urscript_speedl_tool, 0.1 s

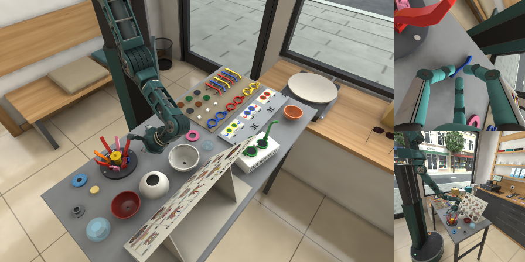R -179 731 593, -34 69 63, 60 -36 72, 20, tips 0 -19 153, 16 9 152, -16 9 152. Base. Camera 759, 1 75 66, 100 -1 0

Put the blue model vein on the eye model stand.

speedl(in_tool([-0.018, -0.010, 0.022, 0.00, 0.00, 0.00]), a=5)
rq_move(221)
set_thumb([0.000, 0.000, 0.000])
set_index([0.000, 0.000, 0.000])
set_middle([0.000, 0.000, 0.000])
set_base([0.000, 0.000, 0.00])
